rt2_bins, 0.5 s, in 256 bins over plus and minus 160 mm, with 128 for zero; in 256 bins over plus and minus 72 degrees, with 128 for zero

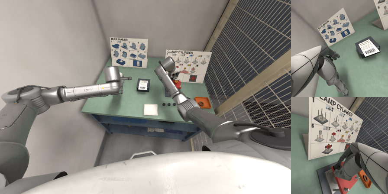R 728 -344 142, 1 1 -100, 42 -91 0, 12, tips 15 30 134, 17 69 135, 7 47 74, -11 43 65. L 644 83 208, 0 0 -100, -100 0 0, 104, tips 9 10 133, 25 -112 135, 6 -113 135, -11 -113 131. Base. Camera 130 -10 755, 57 -9 -82, -16 -99 0

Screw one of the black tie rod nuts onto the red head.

0 127 128 128 128 128 222 219 128 125 128 128 130 127 128 128 128 128 128 128 128 128 128 128 128 128 0 128 128 128 128 128 128 128 128 128 128 128 128 128 128 128
